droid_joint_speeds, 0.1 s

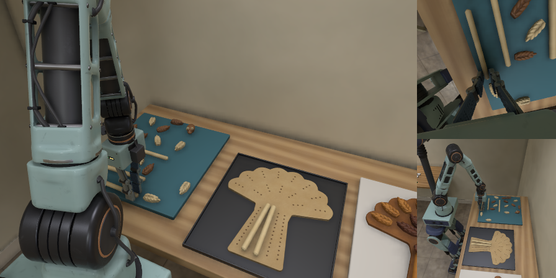R joints -17 20 13 137 -10 23 -51, 314 156 38, 0 1 -100, 100 -2 0, 18. Torso joints 385. Base. Camera -148 -301 674, 72 35 -60, 43 -90 -1

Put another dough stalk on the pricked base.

[-0.01, 0.01, -0.01, 0.00, -0.01, -0.01, 0.01, 0.92, 0.000, 0.000, 0.000, 0.00]
